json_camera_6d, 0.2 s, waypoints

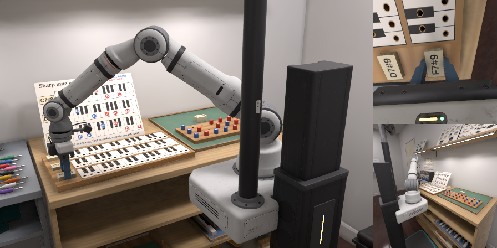R -404 165 1216, 2 95 32, 51 27 -82, 33. Base. Camera 586, -2 -94 -33
{"arm": {"position": [-0.404, 0.165, 1.216], "rotation": [0.862, -0.179, 0.475, 0.507, 0.270, -0.819], "gripper": 0.033}, "base": [0.000, 0.000, 0.000]}

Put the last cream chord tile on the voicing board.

{"arm": {"position": [-0.404, 0.168, 1.218], "rotation": [0.862, -0.178, 0.474, 0.506, 0.271, -0.819], "gripper": 0.046}, "base": [0.000, 0.000, -0.001]}
